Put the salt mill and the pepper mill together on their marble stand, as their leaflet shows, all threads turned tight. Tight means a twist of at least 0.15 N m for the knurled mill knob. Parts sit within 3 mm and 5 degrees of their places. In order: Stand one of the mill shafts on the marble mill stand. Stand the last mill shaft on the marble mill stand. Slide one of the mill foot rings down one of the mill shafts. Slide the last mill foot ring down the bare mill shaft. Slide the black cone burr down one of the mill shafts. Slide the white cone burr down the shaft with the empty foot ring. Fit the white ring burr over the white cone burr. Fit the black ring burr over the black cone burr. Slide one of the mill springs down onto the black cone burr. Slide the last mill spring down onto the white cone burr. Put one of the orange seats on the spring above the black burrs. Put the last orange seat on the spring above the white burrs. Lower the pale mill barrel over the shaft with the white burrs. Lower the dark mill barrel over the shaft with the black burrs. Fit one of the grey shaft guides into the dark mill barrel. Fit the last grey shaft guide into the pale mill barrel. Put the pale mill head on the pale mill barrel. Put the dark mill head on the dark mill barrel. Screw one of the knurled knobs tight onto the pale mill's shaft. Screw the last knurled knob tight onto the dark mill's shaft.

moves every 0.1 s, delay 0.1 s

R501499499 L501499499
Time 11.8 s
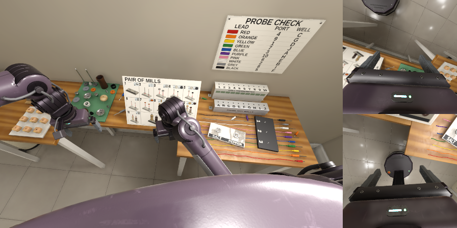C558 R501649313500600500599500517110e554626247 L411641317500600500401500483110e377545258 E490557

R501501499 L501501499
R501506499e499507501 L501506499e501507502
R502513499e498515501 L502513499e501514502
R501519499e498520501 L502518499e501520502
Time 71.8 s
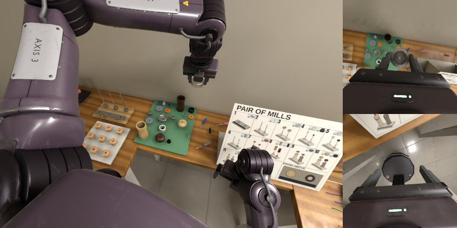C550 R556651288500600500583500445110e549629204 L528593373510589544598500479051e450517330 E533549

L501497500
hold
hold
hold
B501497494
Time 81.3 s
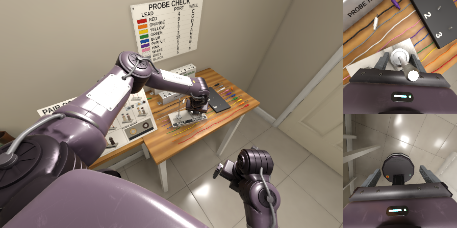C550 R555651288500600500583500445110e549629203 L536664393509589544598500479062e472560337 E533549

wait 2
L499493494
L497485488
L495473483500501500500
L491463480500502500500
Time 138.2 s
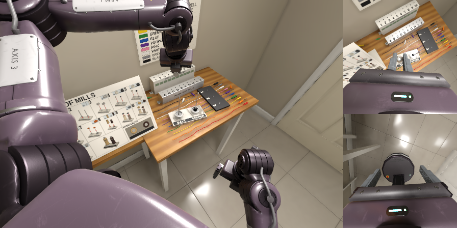C550 R555651288500600500583500445110e549629204 L506589386503583555600501493016e432524330 E533549

hold
hold
hold
hold
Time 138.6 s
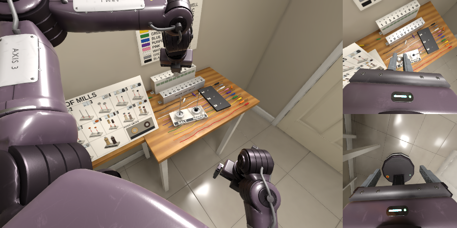C550 R556651288500600500583500445110e549629204 L506590386504583555600500493016e433524330 E533549

hold
L501505498
L503512498
L506523497
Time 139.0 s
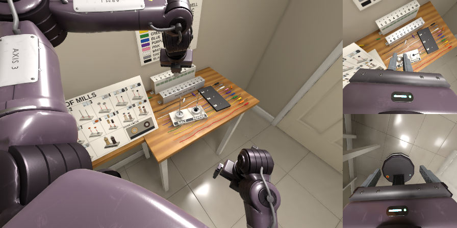C550 R556651288500600500583500445110e550629204 L506591386504583555600500493016e434525330 E533549

L508532497
L509539497
L509541497501499499500
L508537496e515510507
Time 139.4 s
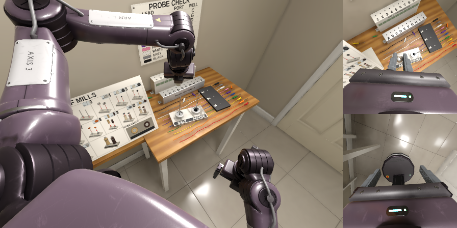C550 R556651288500600500583500445110e549629204 L510607385503583555600500493016e438530334 E533549

L507530496
L505521497
L503515498
L502508498
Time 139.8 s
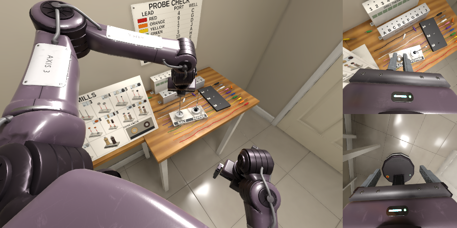C550 R556651288500600500583500445110e549629204 L512619384504583556600500494016e442533336 E533549

L501504498
hold
hold
hold
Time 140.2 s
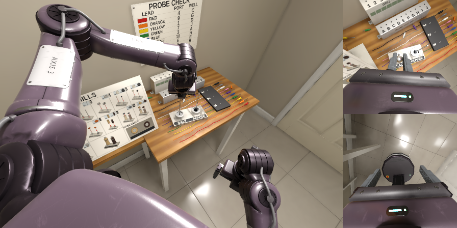C550 R556651288500600500583500445110e549629204 L513621384504583556600500494016e443534336 E533549

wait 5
L500499500
L500500502
L500501503
L500501503
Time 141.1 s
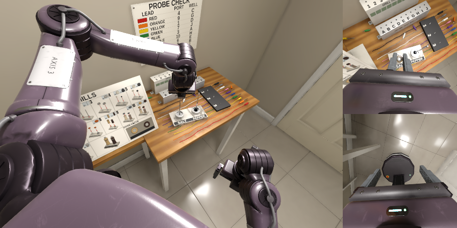C550 R556651288500600500583500445110e549629204 L513622386504583556600500494016e443534336 E533549

L500501503
L500501503
L500501503
L500501503
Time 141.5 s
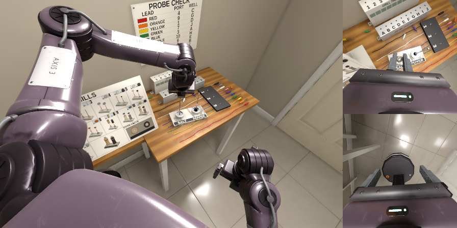C550 R556651288500600500583500445110e549629204 L513623388504583556600500494016e443535336 E533549

L500502502
L500504501
L500504500
L500503499
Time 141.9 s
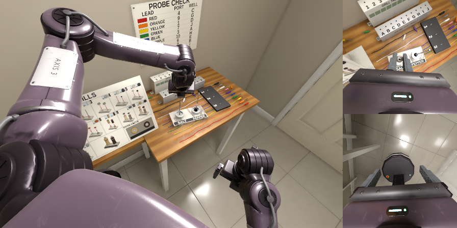C550 R556651288500600500583500445110e549629204 L512625389504583556600500494016e444536336 E533549

L500502498
hold
hold
hold
L500505499
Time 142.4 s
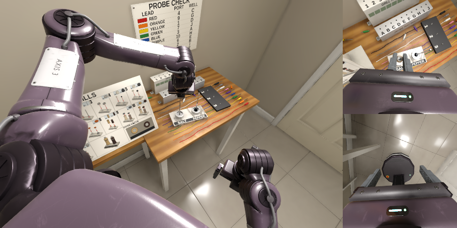C550 R556651288500600500583500445110e549629204 L512625389504583556600500494016e444536336 E533549

L500513499
L500523498e506518505
L501531499e506522505
L500538499
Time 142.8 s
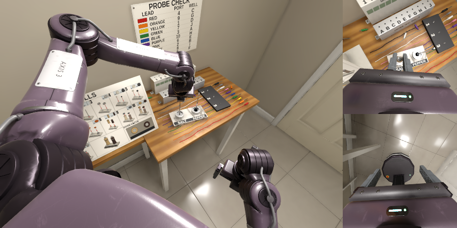C550 R556651288500600500583500445110e549629204 L512633389503583556600500494016e445543338 E533549

L500539498
L500537498
L500533498
L500525498e504520501
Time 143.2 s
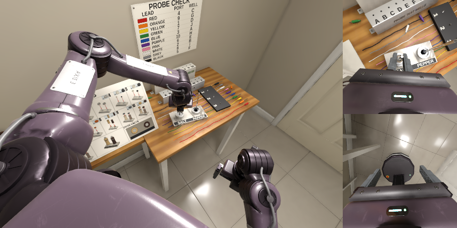C550 R556651288500600500583500445110e549629204 L512651389503583556600500494015e449551339 E533549

L500516498e503517500
Re500501503 L500510499e504510500
L501505499500500501516
hold
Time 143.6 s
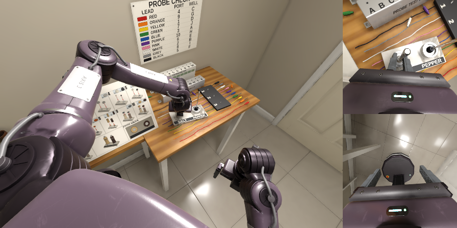C550 R556650288500600500583500445110e549628204 L512657389503583556600500494015e450555339 E533549

hold
hold
hold
hold
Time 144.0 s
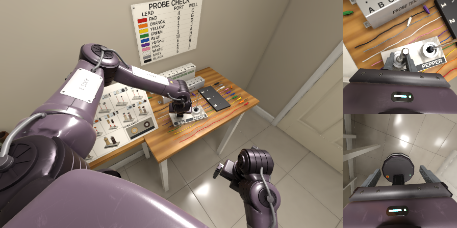C550 R556651288500600500583500445110e549629204 L513658389503583556600501494031e450556339 E533549

hold
hold
L500494494
L499487489
L499477484
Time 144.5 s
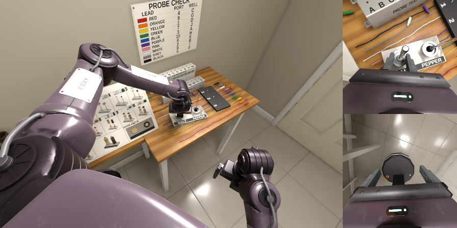C550 R556651288500600500583500445110e549629203 L512656387503583556600501494031e448554339 E533549

L499468480500500500515
L499460481
L500454485499500500500
L501451489e493479497
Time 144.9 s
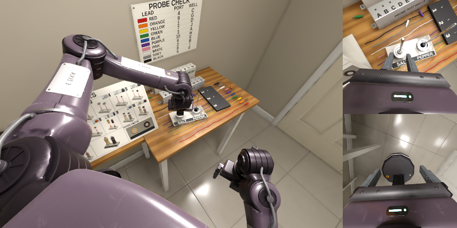C550 R556651288500600500583500445110e549629204 L512639380504583555600500494047e443548338 E533549

L500451491498499501500e497479497
L500450491498499501500e497478496
L500450490498499500500e498468493
L500450490e501460490
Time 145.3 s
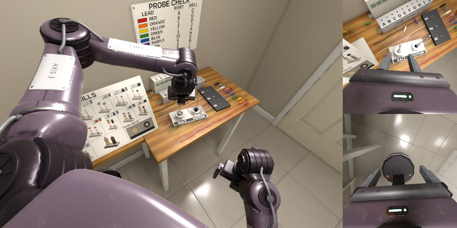C550 R556651288500600500583500445110e549629204 L512618376503585553600500494046e440536336 E533549

L500451491498499501500e503459488
L500455492e502466488
L500461493e501471487
L500472494499500500500e501480490
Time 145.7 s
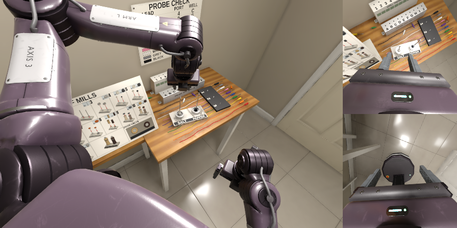C550 R556651288500600500583500445110e549629204 L512598373502585552600500495046e440521330 E533549

L500480495e502485492
L501487497e503488494
L501492498e504492496
hold
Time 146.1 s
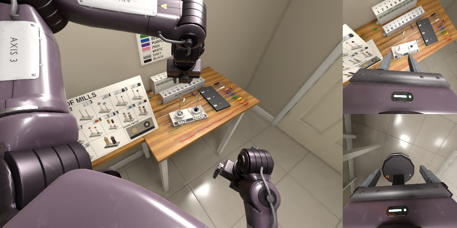C550 R556651288500600500583500445110e549629204 L512592372503586551600500495046e440515327 E533549

L500498498
hold
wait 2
B499503506
B496508515
